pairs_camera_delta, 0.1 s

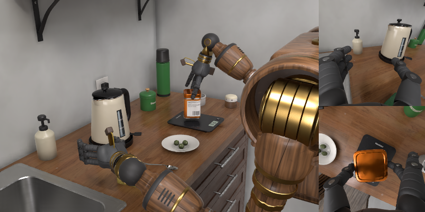R 148 -62 1563, -29 89 34, 3 -35 94, 75, tips 0 -50 145, 23 89 140, 0 43 147, -23 77 145. L -198 123 1138, -54 -23 81, 84 -21 50, 98, tips 0 59 145, 23 -56 147, 0 -57 147, -23 -56 147. Camera 644, -3 -94 -35

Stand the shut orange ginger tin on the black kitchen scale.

R: position x=+0 y=+12 z=+5 rotation rx=+0.3 ry=-0.1 rz=+0.4 grip=-15 thumb thumb_x=+0 thumb_y=+20 thumb_z=-1 index index_x=+0 index_y=-1 index_z=+0 middle middle_x=+0 middle_y=-30 middle_z=-5 ring ring_x=+0 ring_y=+1 ring_z=+0 | L: position x=+0 y=+0 z=+0 grip=-1 thumb thumb_x=+0 thumb_y=+1 thumb_z=+0 index index_x=+0 index_y=-1 index_z=+0 middle middle_x=+0 middle_y=+0 middle_z=+0 ring ring_x=+0 ring_y=+0 ring_z=+0
